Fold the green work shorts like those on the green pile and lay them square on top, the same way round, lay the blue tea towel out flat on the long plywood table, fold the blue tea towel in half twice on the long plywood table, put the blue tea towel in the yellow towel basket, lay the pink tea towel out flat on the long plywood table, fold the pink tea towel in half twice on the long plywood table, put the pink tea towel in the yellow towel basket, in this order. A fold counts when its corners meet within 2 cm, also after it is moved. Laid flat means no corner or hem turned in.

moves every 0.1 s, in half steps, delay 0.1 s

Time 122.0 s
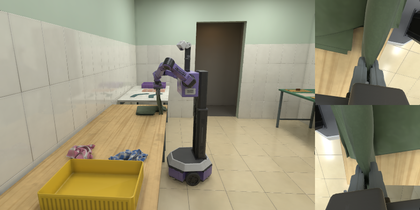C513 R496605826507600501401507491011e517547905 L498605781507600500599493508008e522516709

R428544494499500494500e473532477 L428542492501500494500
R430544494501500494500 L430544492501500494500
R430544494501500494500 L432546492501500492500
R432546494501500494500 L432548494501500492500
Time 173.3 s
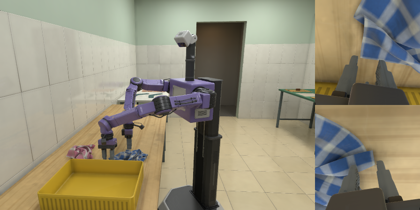C513 R452643557500600495491505600032e457550634 L428643510502599485599496485033e504559502

R500516500 L500516500
R500514500 L500516500
R500512500 L500514500
R500510500 L500512500
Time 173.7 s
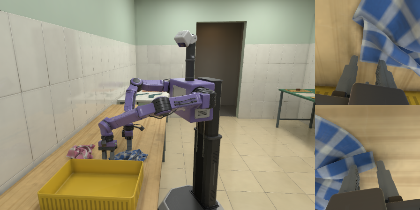C513 R452646557500600495491505600032e457551633 L428646510502599485599496485033e503560503

R500510500 L500510500
R500510500 L500510500
R500510500 L500510500
R500510500 L500510500
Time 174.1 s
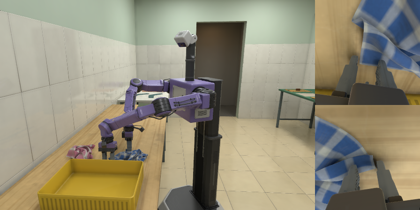C513 R452648557500600495491505600032e457552632 L428648510502599486599496485033e503561503

R500510500 L500510500
R500510500 L500510500
R500510500 L500510500
R500498500 L500500500
